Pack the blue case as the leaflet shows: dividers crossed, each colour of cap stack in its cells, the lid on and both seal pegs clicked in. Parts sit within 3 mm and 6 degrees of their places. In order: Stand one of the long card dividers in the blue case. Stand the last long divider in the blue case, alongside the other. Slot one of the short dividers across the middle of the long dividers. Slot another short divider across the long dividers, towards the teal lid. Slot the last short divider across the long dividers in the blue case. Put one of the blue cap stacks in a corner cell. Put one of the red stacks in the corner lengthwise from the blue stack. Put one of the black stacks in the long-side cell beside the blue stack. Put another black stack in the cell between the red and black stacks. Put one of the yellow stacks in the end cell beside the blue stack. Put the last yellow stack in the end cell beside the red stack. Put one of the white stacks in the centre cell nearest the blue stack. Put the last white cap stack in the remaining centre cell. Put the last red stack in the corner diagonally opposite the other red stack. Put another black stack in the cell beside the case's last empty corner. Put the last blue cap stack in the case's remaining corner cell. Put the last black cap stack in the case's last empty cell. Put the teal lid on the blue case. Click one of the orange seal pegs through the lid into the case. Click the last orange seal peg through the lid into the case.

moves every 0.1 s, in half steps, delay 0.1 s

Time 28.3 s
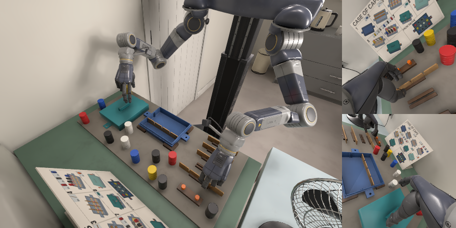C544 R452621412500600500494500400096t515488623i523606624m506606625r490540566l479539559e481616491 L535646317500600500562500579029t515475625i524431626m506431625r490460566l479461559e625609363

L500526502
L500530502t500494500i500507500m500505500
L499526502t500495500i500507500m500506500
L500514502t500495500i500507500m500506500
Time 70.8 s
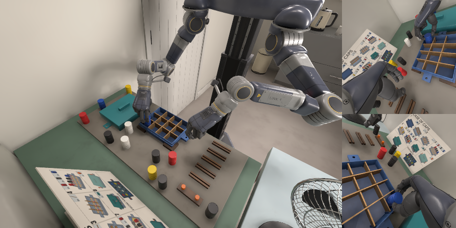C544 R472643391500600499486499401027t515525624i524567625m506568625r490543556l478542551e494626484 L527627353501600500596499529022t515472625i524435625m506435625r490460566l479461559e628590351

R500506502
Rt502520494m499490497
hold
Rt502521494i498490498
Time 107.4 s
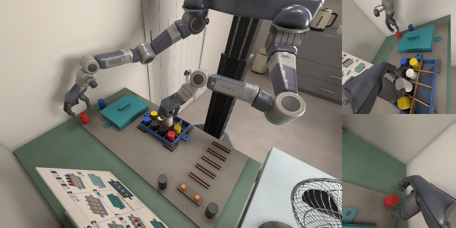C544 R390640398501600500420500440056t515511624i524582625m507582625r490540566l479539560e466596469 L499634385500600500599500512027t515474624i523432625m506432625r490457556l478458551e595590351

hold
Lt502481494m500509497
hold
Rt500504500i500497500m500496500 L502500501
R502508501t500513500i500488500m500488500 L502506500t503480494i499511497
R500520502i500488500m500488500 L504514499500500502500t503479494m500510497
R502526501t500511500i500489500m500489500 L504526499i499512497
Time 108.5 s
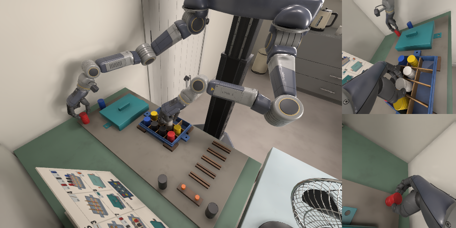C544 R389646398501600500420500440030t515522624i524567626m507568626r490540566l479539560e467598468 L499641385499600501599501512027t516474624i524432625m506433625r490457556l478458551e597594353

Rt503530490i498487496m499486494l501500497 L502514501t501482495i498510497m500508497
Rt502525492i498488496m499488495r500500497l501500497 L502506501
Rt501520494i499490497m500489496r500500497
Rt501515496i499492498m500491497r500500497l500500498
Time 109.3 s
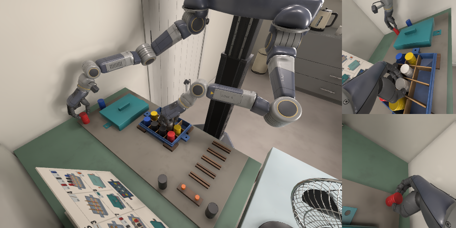C544 R389646398501600500420500440027t515524624i524566625m506567625r490540559l479539554e467598468 L499645385499600501599501512027t516474624i524432625m506433625r490457556l478458551e598597354

hold
Rt501513497i499494499r500501499l500501499
hold
R502486501t501511498i499495499r499501499l500501499 Lt501489498i499506499m500505499
R502466501t500510498r499501499l500501499 Lt500499500i500501500m500501500
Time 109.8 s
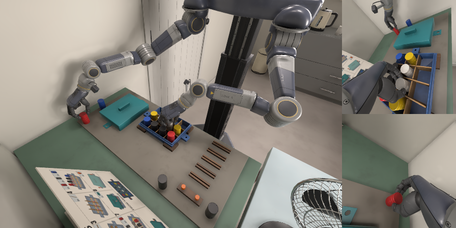C544 R389646398501600500420500440027t515524624i524566625m506567625r490541557l478541552e467598468 L499645385499600501599501512027t516474624i524432625m506433625r490457556l478458551e598597354

R506436501500498502500m500495499 Lt500501500i500499500m500499500
R515406503500494502500i499496499r500501499e482474512 Lt500502500i500497500m500497500
R543406506500486500500 L504498501t500503500i500496500m500496500
R587442512500472500500i499495499m500494498 L504490501t500507500i500493500m500493500r500501502l500501501
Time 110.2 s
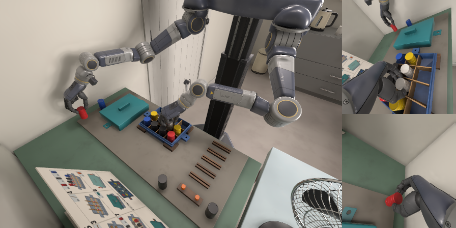C544 R390634398500600500421500439028t515524624i524566626m506567626r490542556l478542551e465595471 L499645385499600501599501512031t516476624i524430625m506431625r490457556l478458551e598596354

R621478517500460498500t501511498 L503474497t500512500i500490500m500489500r500500504l501502503e496482491
R632492518501456498500 L505452488500498500500i500492500r500501503l500502506e498472484
R634498518501454498500 L516448465500490500500i500495500r500502506l500500504e514474482
R633500516500454498500 L533468424500480500500t499502500l500500502e544484485
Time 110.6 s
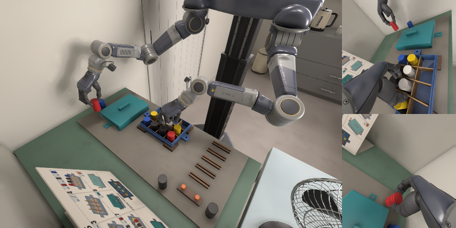C544 R412625401499600500439499421028t515524624i524567626m506567626r490543556l478542551e469604481 L500640384499600501599501513052t516487624i524420625m506420626r490458559l479460554e598593352

R633500516500454498500t501509498 L546488392500474500500r500501505l500500502e563492489
R635498515501454498500i500496499m500495498 L550496381500472500500r500500502e566496493
R636500517501454498500 L550498383500472500500r500500502e559496496
R632500518500454498500 L548498384500472498500l501500501e551494498
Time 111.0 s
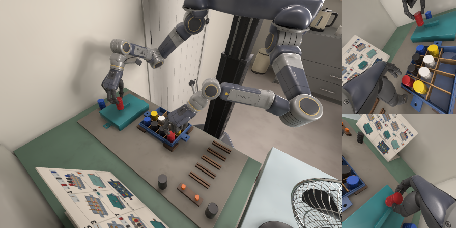C544 R441625405499600499469499405028t515524624i524567626m506567626r490543556l478542551e478614489 L508635363499600500595501530056t515489624i524418625m506418625r490460565l478460558e610591350

R632500518500456498500t501510498 L548500384500472498500e543494500
R631500516501456498500 L548500384500472498500e537490499
R627506515501456498500t501511497i499495498m500494498 L548498384500472500500l500501501e531492501
R619518515501458498500 L547498384498472500500e523492501
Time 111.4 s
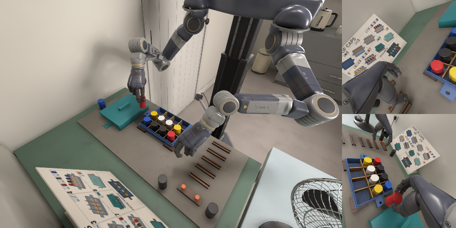C544 R469625408500600499501499400028t515524624i524566626m506567626r490543556l478542551e487621492 L518636337500600501587500550056t515489624i524418625m506418625r490460566l479460559e620589350

R593530513500468498500i499495499 L547500386498472500500e516490498
R547542507500484498500t501516496i499493498m500492497 L549498386500472498500
R513538501t501520495i499490498m500490497e529514508 L547498386500472498500
R502520500 L544500391498472500500
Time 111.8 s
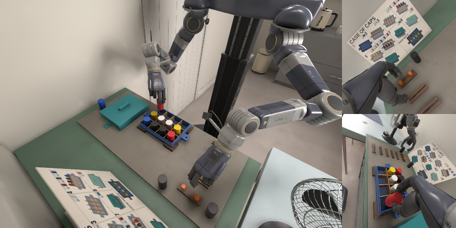C544 R488631410500600499524499403027t515525624i524566625m506567625r490543556l478542551e497627493 L529635312500600501574499567056t515489624i524418625m506418625r490460566l478461559e624587349

L536508411498478500500
Rt501512497i498494498m499493497 L523520449498486500500
Rt501509498i498496499m499494498 L510522481
R501498504t501508499i499496499m500495498 L503514497
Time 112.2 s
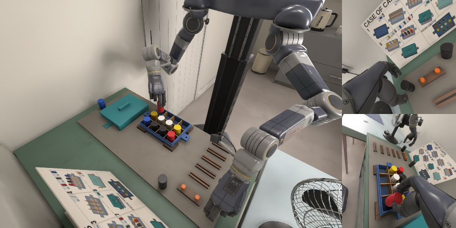C544 R488634410501600500524500403027t515525624i524566626m506567626r490543556l478542551e499627494 L536638293500600501563500578056t515489624i524418625m506418625r490460566l478461559e623587349

Rt501509498
Rt501510498
hold
hold
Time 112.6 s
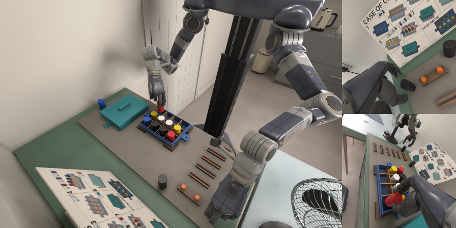C544 R488634410501600500524499403028t515524624i524566626m506567626r490543556l478542551e499627494 L536640292500600500562500578056t515489624i524418625m506418625r490460566l478461559e623588349

hold
R500500502
R497500505 L499498504
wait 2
R500500502
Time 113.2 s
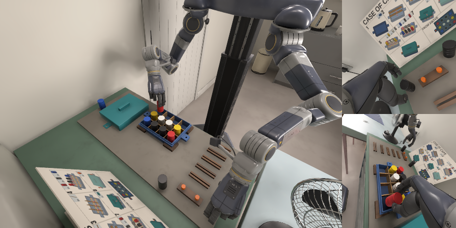C544 R487634410501600500524499403028t515524624i524566626m507567626r490543556l478542551e499627494 L536640292500600500562500578056t515489624i524418625m506418625r490460566l478461559e623588349

L500498502
Lt500497500i500503500m500503500
R502506501 L499508502t500489500i500511500m500511500
R502514501 L499520502t500488500i500512500m500512500e494502499
R500524502 L499526502500498498500t500489500i500511500m500511500
R500532502499500502500 L500524500t500497500
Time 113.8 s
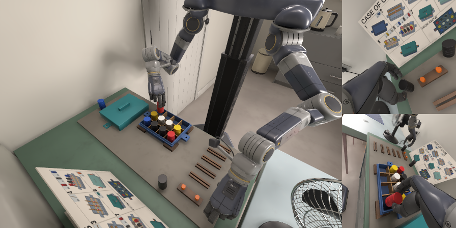C544 R487636410501600500524499403028t515524624i524566626m507567626r490543556l478542551e501628494 L536642292500600500562500578038t515480624i524428625m506428626r490460566l478461559e622588349

R502534501 L500518502t500497500
R502530501 Lt501492498i499505499m500504498r500500499
R500524502 Lt502478494i498510497m500510496r500500497l501499498
R499516502 Lt503472491i498514496m500513495
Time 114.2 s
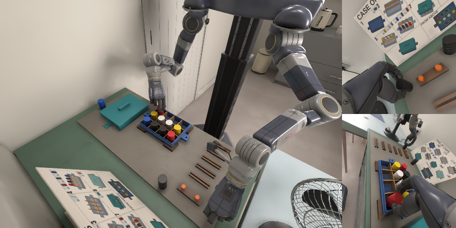C544 R488643410500600499524499403028t515524624i524566626m507567626r490543556l478542551e508631494 L536646292501600500562500579029t515476624i524432626m506433625r490460566l478461559e621590350

R500508502 Lt502476492i498513496m500512495r500500497l501500497
Lt502477493m500512496r500500497l500500498
Lt502480494i498512497m500511496r500500497l500500498
Lt501482495i498511497m500510497r500500497l500500498
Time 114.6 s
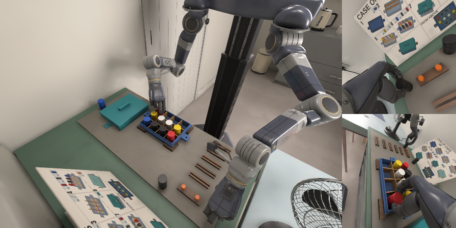C544 R487645410500600499524499403028t515524624i524566626m507567625r490543556l478542551e510631494 L536646292501600500561500579026t515474624i524433625m506433625r490460562l479461556e621590350

Lt501484496i499509498m500508497r500500497l501499498
Lt501486497l500499498
Lt501487497i499508498m500507498r500499498l500499498
Lt501488497i499507498m500506498l500500498
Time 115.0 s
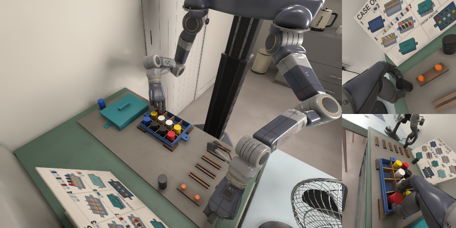C544 R487645410500600499524499403028t515524624i524566626m507567625r490543556l478542551e510631494 L536646292501600500561500579027t515475624i524433625m506434625r490460559l479460554e621590350

Rt501509498i499496499 L500496502t501490498i499506499m500505499r500499498l500499498
Rt500504499i500498499m500498499 L500478502r499499499
R500502502t500499500i500501500m500501500 L501454504r499499499
R500500502t500498500i500502500m500502500 L496424517500504500500t501490498i499505498r499498499
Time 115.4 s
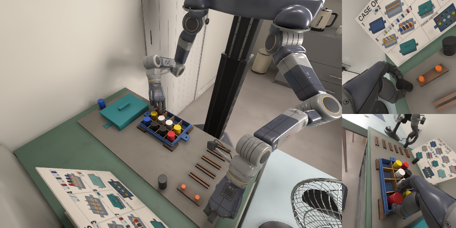C544 R487645410500600499524499403029t515523624i524567625m507567625r490543556l478542551e510631494 L536643292501600500562500579027t515476624i524433626m506433626r490459557l478458551e621589350

R501498504t500497500i500503500m500503500 L490404537500510500500t501492498m500504498e513458487
R501492504t500496500i500504500m500504500 L481422574500518500500i499504499e517468492
R500484502t500491500i500511500m500511500r500499504l500499503 L471456610500528500500t501490498e514490499
R490468502500504500500t500491500i500513500m500512500 L464484628502532500500t501485497i499507499m500506498e507504503
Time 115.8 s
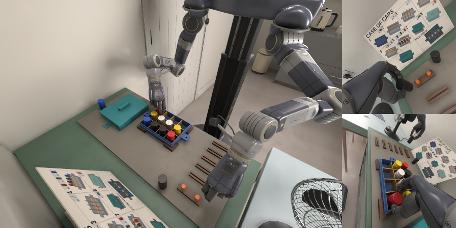C544 R487644410500600499524499403037t515519624i524571625m507572625r490543556l478542551e510631494 L532627304500600499569500572028t515476624i524433625m506434625r490457556l478458551e625582348

R477452506500510500500i500509500r500498506l501498506 L463496632502532500500t502482495i498509497m499508497e497510503
R442458514500524500500r500499504l500499503 L463500632502534500500t501483496e492510502
R406476518500538500500r500500504l500500503 L463500632500534500500t501485497i498508498e484510500
R384490521500546498500r500500502l500500502 L463500632500534500500t501484496i499509498e475510500
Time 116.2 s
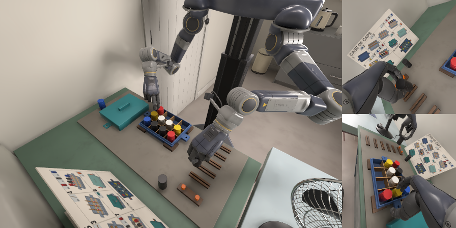C544 R478636412500600499511499401056t515512624i524582625m507583625r490541562l478540556e501628495 L525626332500600500585500553027t515475624i524433625m505434625r490457556l478458551e626584348

R380496524500548498500r500500502 L463500632502534500500e467508498
R378500525500550500500r500500502l501500501 L465500632502534500500e456504496
R380500522500550502500r500500502l501500501 L465500632502532500500t501486496i499508498m501507498e448504496
R382498522500548502500 L465498630500532500500t501487497i499507498m501506498e438504498
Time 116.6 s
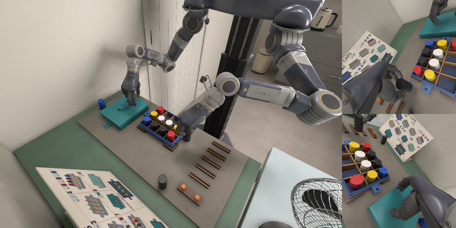C544 R452635417501600499474500403056t515511624i524582625m507583625r490541565l478540558e495625496 L517626360500600499595500530027t515475624i524433625m505434625r490457556l478458551e619585348

R380500522500548502500l500499501 L467500629500534500500e431504502
R380500522500550502500 L468510625502532500500e430508506
R382500522500550502500 L470522616502528501500e431510512
R386502521500546502500 L480534579500520502500e456520515
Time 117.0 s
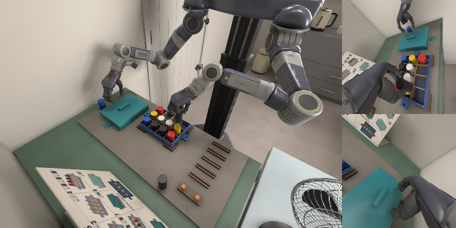C544 R425636422501600500441500419056t515511624i524582625m507583625r490541566l478539559e486619496 L509627388501600500600499506027t515476624i524434625m507434625r490457556l478458551e604586348

R394506519500544502500 L494542534e487526513
R425514512500532502500 L502532508
R460522505500518502500
R486518503500508502500
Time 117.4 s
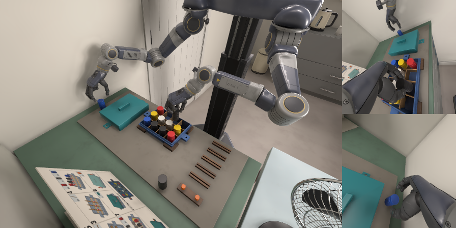C544 R405638426501600500421501438056t515511624i524582625m507583625r490541566l478539559e478613492 L507635396500600500600500500027t515476624i524434625m507434625r490457556l478458551e598591351

L502498501500502500500
hold
L502498500
hold
Lt502486497
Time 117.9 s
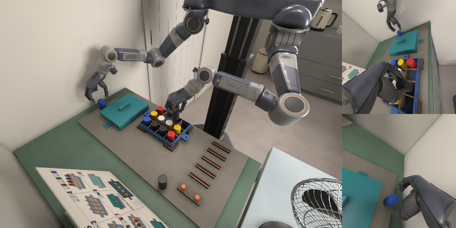C544 R404640426501600500420501440056t515511624i524582625m507583625r490541566l478539559e478614492 L507635396501600500600499499027t515476624i524434625m507434625r490457556l478458551e598591351

hold
hold
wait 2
R504498499 L504500499
hold
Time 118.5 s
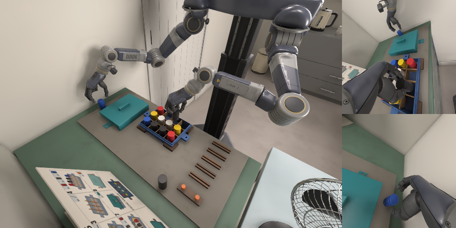C544 R404640426501600500420501440056t515511624i524582625m507583625r490541566l478539559e478614492 L507634395500600500600500499027t515476624i524433625m507434625r490457556l478458551e598591351

R504496499 L504500499
hold
hold
R502510501t500503500i500497500m500497500 L502506500
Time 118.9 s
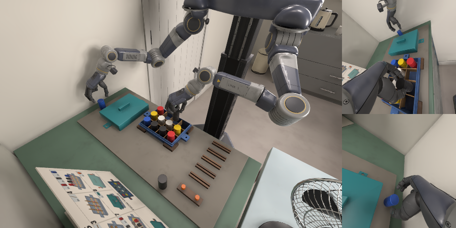C544 R404640426501600500420501440056t515511624i524582625m507583625r490541566l478539559e478614492 L507635395500600500600500499027t515476624i524433625m507434625r490457556l478458551e599591351

R500524502t500511500i500489500m500489500 L502514500
R502528501500500502500t500512500i500488500m500488500 L501524498500500502500
R502524500t500511500i500489500m500488500 L501530498
R502514501t500503500m500494500 L502530500
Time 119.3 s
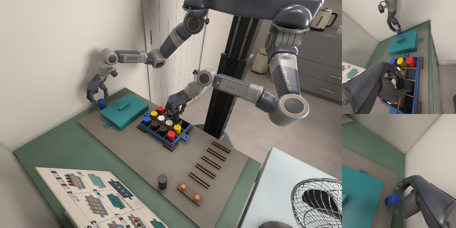C544 R404644426500600500420500440038t515520624i524573626m507573626r490541566l478539559e480615492 L507638395500600500600500499027t515476624i524433625m507434625r490457556l478458551e600593352

Rt500502500m500499500 L502528501
Rt501512497i499494498m499493497r500500499l501500499 L502520501
Rt502526492i498487496m499487495r500500497l501500497 L502514500
Rt503532488i498484495m499484493 L502506500
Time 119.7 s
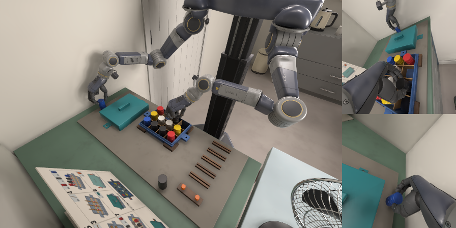C544 R404646426500600500420500440029t515524624i524567625m506569625r490541566l479539559e481616491 L507644395500600500600500499027t515476624i524433625m507434625r490457556l478458551e601596353

Rt502526491i498487496m500486495r500500497l501500497
Rt501519495i498490498m500489497r500500497
Rt501516496i498491498l501501498
Rt501514496i499492498m500490497r500500497l500500498
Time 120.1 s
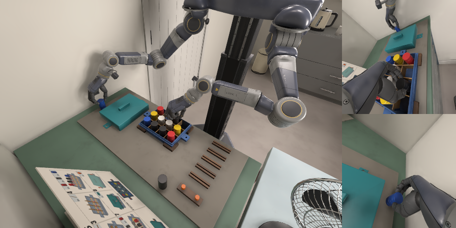C544 R404646426500600500420500440026t515526624i524566625m506568625r490540562l479539556e481616492 L507645395500600500600500499027t515476624i524433625m507434625r490457556l478458551e601596353

Rt500512497i499494498m500492497l500500498
Rt500509498i499495499m500494498r500501497l500500498
Rt500509498i499496499l500501498
R504494499t500510498r500501498 Lt501489498i499505499m499505499
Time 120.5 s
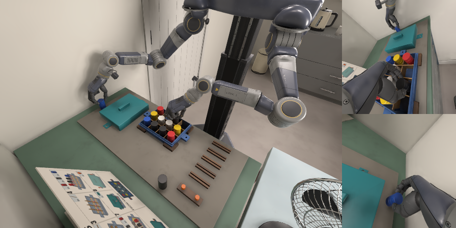C544 R404646426500600500420500440028t515524624i524566625m506568625r490541558l479540553e481616491 L507645395500600500600500499027t515476624i524433625m507434625r490457556l478458551e601596353

R502474500l500501499 L502500501t500496500i500502500m500502500
R504446499r499501499l500501499e481482505 Lt500501500i500499500m500499500
R518414496500496500500e473474506 Lt500502500i500498500m501498500e498494499
R537396489500490500500e474472502 L502498500t500503500i500497500m500497500
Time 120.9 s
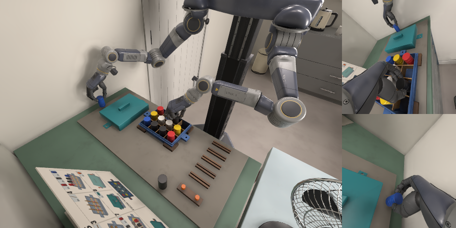C544 R404638426500600500420500440028t515524624i524566625m506568625r490542557l478541551e479614492 L507645395500600500600500499030t515477625i525432626m506432626r490457556l478458551e601596353

R575416476500480500500t501512497r500501499l500501500e490490502 L502492500t500504500i500496500m500496500
R611452463500468498500t501514497i499495499m500493498e511510502 L503482497t500511500i500488500m500488500r500502504l500502504
R628480459500462498500t501515496i499494498m500492497e522522499 L500464484498498500500i499488500m500488500r500501504l500501503
R632494458500462500500t501517496i499493498m500491497e528526497 L497452462r500500505l501502506
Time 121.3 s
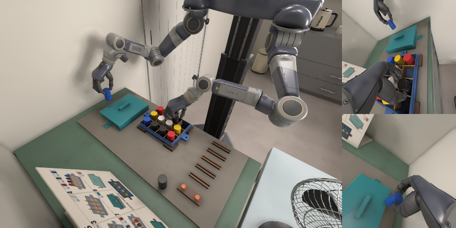C544 R422623420500600500432499426027t515524624i524566625m506568625r490543556l478542551e477612493 L507642394500600500600500499047t515485625i525423626m507423626r490459558l478460553e601595353

R632500458500462500500t501516496 L490462422500496500500t500502500r500501504l501501504
R632500456500460498500 L485480386502494500500r500501505l501501504
R633500456501460498500 L482492371502494500500r500501503e522474487
R633500456501460498500 L481498367500494500500r500500502e510476489
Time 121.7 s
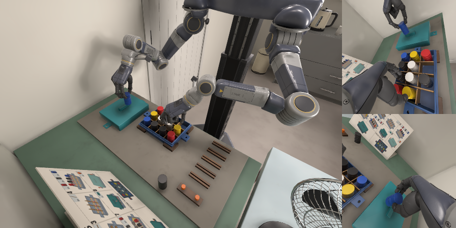C544 R450623410499600499456499410027t515525624i524565625m506568625r490543556l478542551e483618492 L504636375500600500600500503056t515489625i524418626m506418626r490460564l479461558e603589349

R634498458500460498500 L481498369498494500500r500500501l500500501e501484494
R632498458500462498500t501514497i499494499m500492498 L482498371500494500500e491488496
R630498459500462498500t501515496m500492497 L482498371500494500500e477490499
R630500459500462498500t501514497 L482500371498494500500e466490502
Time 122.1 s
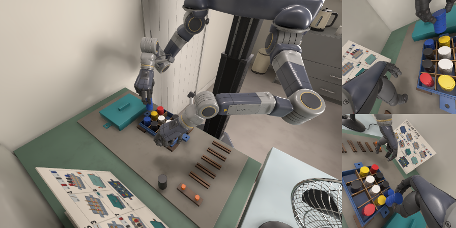C544 R478623400500600500484500401027t515525624i524566625m507568626r490543556l478542551e486620487 L499636346501600500600499507056t515489625i524418626m506418626r490460566l478461560e604584348

R630498459500462500500t501510498i499496499m500494498 L482502373498494500500e454490505
R628502459500462500500t500509498 L482506383e443492509
R621518463500464498500t501511498 L489518418498496500500e451498512
R604536469498470499500t501512497i499495498m499493497 L496524456
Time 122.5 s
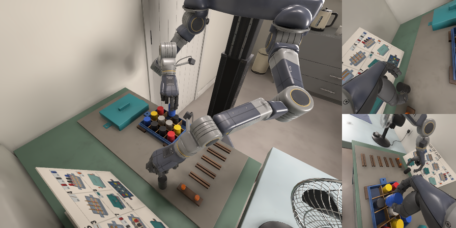C544 R506624391500600500513500401028t515524624i524566626m507568626r490543556l478542551e485620477 L495637320501600501599499511056t515489625i524418626m506418626r490460566l478461560e594582349

R564546483498482499500t501514497 L501516485
R523546494 L501504498
R502530501t501517496i499493498m500491497 L501500504
Rt501513497i499495499m500493498 L501500504500500500500
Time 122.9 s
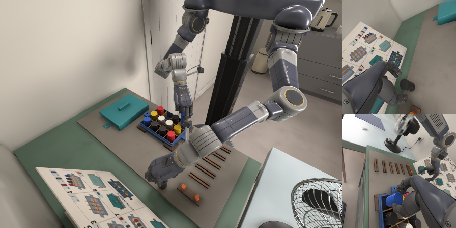C544 R517633387501600500524500403027t515525624i524566625m506568625r490543556l478542551e490623474 L494640316500600500599500511056t515489625i524418626m506418626r490460566l478461560e590583350

hold
hold
Rt500512497
hold
hold
